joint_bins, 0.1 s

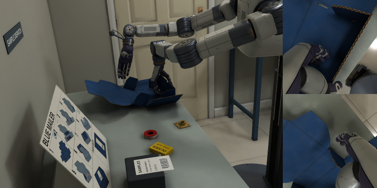R joints 61 33 -48 52 85 -80 72, 681 -217 941, -16 89 -43, 46 -32 -83, 96, tips 15 -34 108, 21 127 109, 4 128 110, -12 128 107, -30 123 86. L joints 70 -4 -90 68 70 -82 64, 466 -129 846, -57 8 -81, -80 14 58, 60, tips 20 -24 125, 21 -99 125, 4 -99 125, -12 -99 121, -28 -99 105. Torso joints 723. Base. Camera 513 1348 1440, 6 -92 -39, -100 -2 -9

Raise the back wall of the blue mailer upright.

129 121 128 113 127 131 120 255 128 129 129 128 128 130 128 128 128 128 128 128 128 128 128 128 128 128 128 128 128 128 161 128 128 128 128 128 128 128 128 128 128 128 128 128 128 128 128 128 128 128
